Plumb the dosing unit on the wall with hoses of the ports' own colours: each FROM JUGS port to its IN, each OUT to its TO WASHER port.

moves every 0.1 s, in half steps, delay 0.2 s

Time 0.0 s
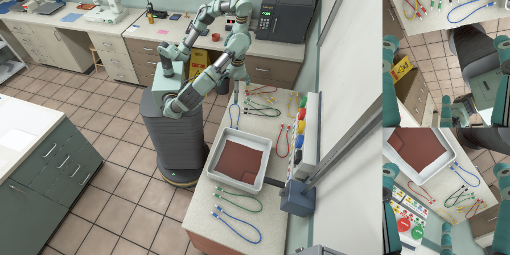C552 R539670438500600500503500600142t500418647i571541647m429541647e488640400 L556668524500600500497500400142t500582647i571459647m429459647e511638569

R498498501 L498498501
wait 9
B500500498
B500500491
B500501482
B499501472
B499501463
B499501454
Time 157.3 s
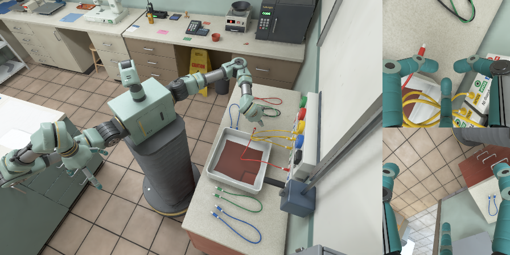C552 R389672338500600500600500510142t500418647i571541647m429541647e330650329 L582741447543582536551444565026t500521633i519489633m482490633e552681495

L492566514484464499500
L496546507
L497528503
L498514501
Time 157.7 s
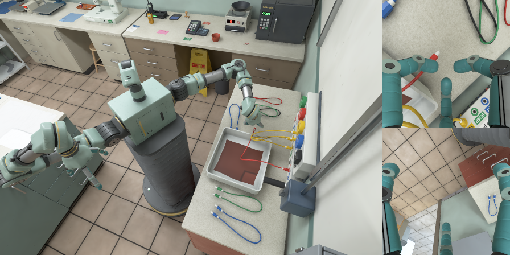C552 R389672338500600500600500510142t500418647i571541647m429541647e330650329 L581754451532588536529455584026t500521633i519489633m482490633e552685497

hold
L498500501499500502500
hold
hold
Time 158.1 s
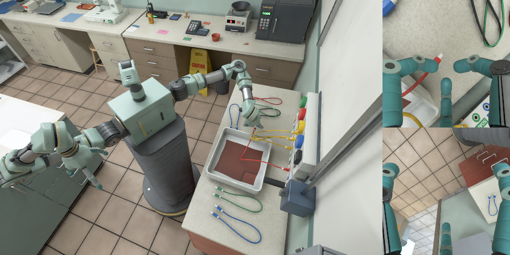C552 R389672338500600500600500510142t500418647i571541647m429541647e330650329 L580757451532588536527455585026t500521633i519489633m482490633e552686497

hold
hold
hold
L500498500
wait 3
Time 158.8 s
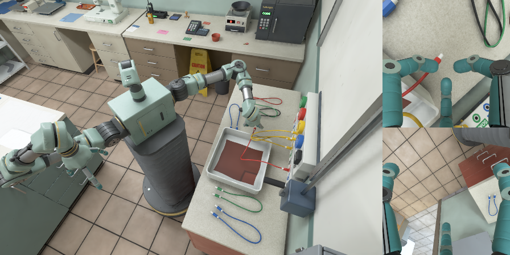C552 R389672338500600500600500510142t500418647i571541647m429541647e330650329 L581757451531588536527456585026t500521633i519489633m482490633e552686497

hold
L499500498497500503500
L500504494491502510500
L500510487482504520500
L501516482475504530500
L502526478471506535500
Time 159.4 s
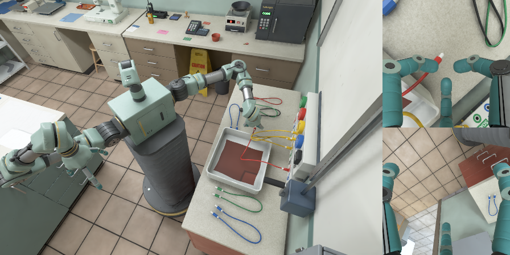C552 R389672338500600500600500510142t500418647i571541647m429541647e330650329 L581758450530589535528457586026t500521633i519489633m482490633e552687497

L503534476471506535500
L500538477476504526500
L499536481482504518500
L498528487491502510500
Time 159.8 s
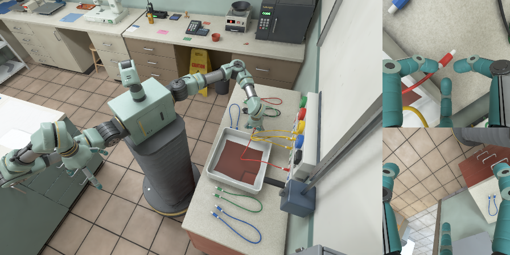C552 R389672338500600500600500510142t500418647i571541647m429541647e330650329 L581762447514597521537475590026t500521633i519489633m482490633e551688499

L498520493
hold
hold
hold
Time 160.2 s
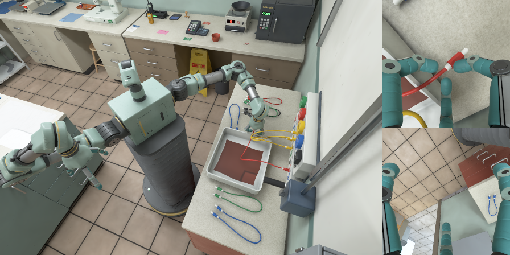C552 R389672338500600500600500510142t500418647i571541647m429541647e330650329 L581768444506599513540485591026t500521633i519489633m482490633e551689498

hold
L496498501t500496500i496502500m504502500
L494498500t500495500i495502500m505503500
Lt500495500i495502500
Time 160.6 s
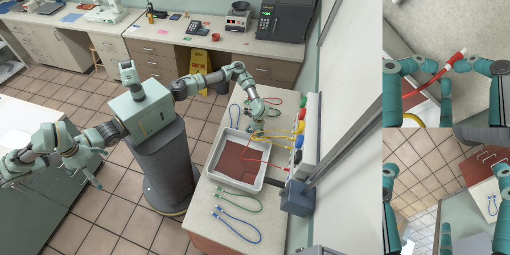C552 R389672338500600500600500510142t500418647i571541647m429541647e330650329 L581768444506599513540485591026t500521633i519489633m482490633e551689498

L494496498t500496500i495503500m505503500
Lt500496500i496503500m505503500
Lt500496500i495503500m505503500
Lt500495499i495503499m505503499
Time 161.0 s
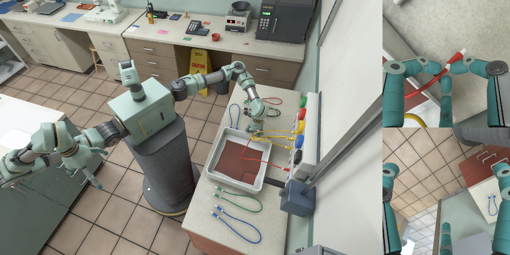C552 R389672338500600500600500510142t500418647i571541647m429541647e330650329 L580768443506599513540485591015t500515633i513492633m487492633e551689498

Lt500495499i495503499m505503499
L498494501t500500499i494503499m506503499
L499490504t500502500m506503499
L499478504t500498499i496501497m504501497
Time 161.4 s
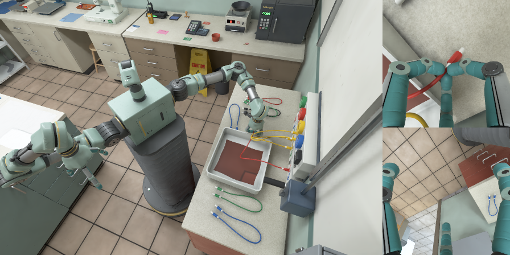C552 R389672338500600500600500510142t500418647i571541647m429541647e330650329 L580768443506599513540485591006t500510633i510495634m490495634e551689498

L500466506t500494497i492503493m508503493
L500454506t500491495i488505490m512505489
L500446506i487506490m513506489
L498450506t500492495
